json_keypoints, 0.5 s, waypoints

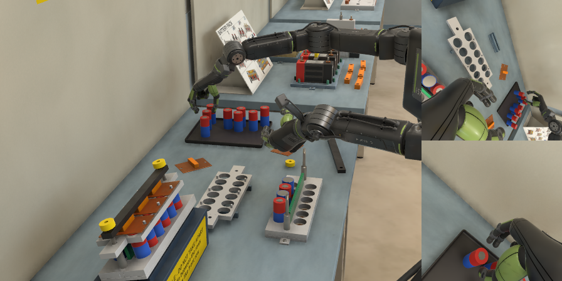R 635 -497 102, 0 -1 -100, 94 -33 0, 43, tips 15 18 124, 24 76 125, 7 76 125, -10 40 66, -21 39 59. L 530 17 244, -12 -99 0, -61 7 79, 45, tips 15 -17 124, 24 -77 125, 6 -77 126, -10 -40 66, -22 -39 59. Base. Camera 922 1377 822, -15 -90 -40, -98 18 -4
{"right": {"points": [635.2, -496.6, 222.5, 605.4, -486.7, 102.4, 665.2, -507.9, 102.6], "thumb": [15.2, 17.5, 124.1], "index": [24.0, 75.8, 125.2], "middle": [6.8, 76.1, 124.8], "ring": [-9.9, 40.1, 65.8], "little": [-21.0, 39.2, 59.3]}, "left": {"points": [544.1, 135.8, 243.8, 509.9, 19.1, 270.0, 549.7, 14.2, 218.3], "thumb": [14.7, -16.8, 124.2], "index": [23.5, -77.3, 125.4], "middle": [6.4, -77.1, 125.7], "ring": [-9.9, -40.0, 66.0], "little": [-21.6, -39.1, 59.5]}, "base": [0.0, 0.0, 0.000]}

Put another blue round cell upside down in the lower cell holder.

{"right": {"points": [635.4, -494.3, 222.1, 605.6, -484.4, 102.0, 665.3, -505.6, 102.1], "thumb": [15.4, 17.4, 123.8], "middle": [6.8, 76.2, 124.8], "ring": [-10.0, 40.1, 65.4], "little": [-21.6, 39.2, 59.4]}, "left": {"points": [544.7, 138.2, 243.4, 510.5, 21.6, 269.9, 550.3, 16.5, 218.1], "thumb": [14.8, -16.6, 124.2], "index": [23.5, -77.6, 125.3], "middle": [6.3, -77.1, 125.7], "ring": [-9.9, -40.0, 66.2], "little": [-21.4, -39.8, 59.1]}, "base": [0.6, 0.3, 0.000]}
